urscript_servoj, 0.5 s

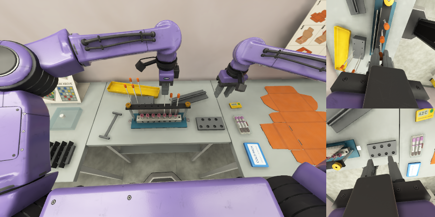R joints 140 57 41 108 -39 -95 66, 478 -297 222, 0 0 -100, 0 -100 0, 37. L joints 118 11 77 85 -29 -106 12, 467 -28 272, -1 2 -100, -100 3 1, 11. Torso joints 805. Base. Head -3 56. Camera 121 -4 649, 56 -3 -83, -5 -100 0
servoj([2.4483, 0.9924, 0.7204, 1.8889, -0.6777, -1.6547, 1.1587]) # right
rq_move(155) # right
servoj([2.0560, 0.1947, 1.3497, 1.4893, -0.5029, -1.8447, 0.2102]) # left
rq_move(226) # left
set_torso([0.805])
set_base([0.000, 0.000, 0.0000])
set_head([-0.0477, 0.9793])

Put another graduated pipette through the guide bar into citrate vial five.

servoj([2.4470, 0.9928, 0.7201, 1.8896, -0.6796, -1.6532, 1.1584]) # right
servoj([2.0022, 0.2020, 1.3267, 1.5292, -0.5900, -1.7710, 0.1996]) # left
rq_move(234) # left
set_base([0.000, 0.000, 0.0004])
set_head([-0.0474, 0.9776])
